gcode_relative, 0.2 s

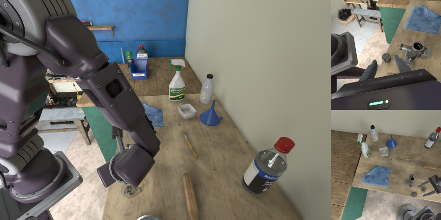R 279 -111 107, 12 63 -77, 98 -19 0, 60. Camera 177 -405 539, 61 50 -61, 64 -77 0

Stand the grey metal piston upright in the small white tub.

G91 G1 X1.2 Y4.9 Z-8.0
